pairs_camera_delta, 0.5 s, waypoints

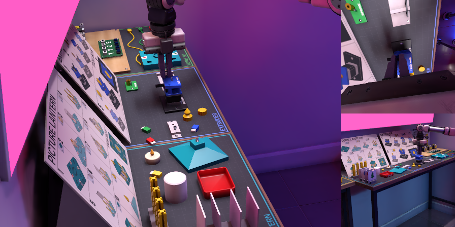R -13 -115 1611, 6 88 48, 97 -16 17, 7. Camera 763, -7 -87 -48

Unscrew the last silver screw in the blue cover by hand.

position x=+1 y=+0 z=+0 rotation rx=-4.0 ry=-60.3 rz=-33.5 grip=-7
